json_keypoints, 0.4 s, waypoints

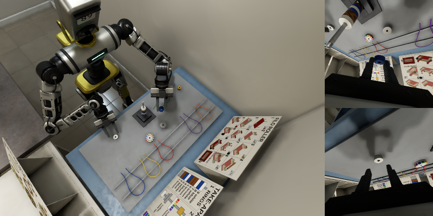R 377 -187 68, 59 -16 -79, 26 97 0, 42. L 504 70 206, 45 -42 -79, 69 73 1, 27. Base. Camera 734 -232 984, -26 35 -90, 72 69 6
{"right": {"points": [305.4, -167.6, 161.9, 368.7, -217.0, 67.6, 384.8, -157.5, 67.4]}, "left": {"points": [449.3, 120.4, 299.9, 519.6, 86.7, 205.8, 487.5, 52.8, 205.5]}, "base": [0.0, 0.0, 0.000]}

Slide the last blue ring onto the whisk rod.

{"right": {"points": [305.4, -167.7, 162.0, 368.7, -217.1, 67.7, 384.9, -157.6, 67.5]}, "left": {"points": [385.8, 112.4, 336.4, 432.5, 54.4, 241.8, 415.3, 44.0, 241.8]}, "base": [-0.1, 0.0, 0.000]}
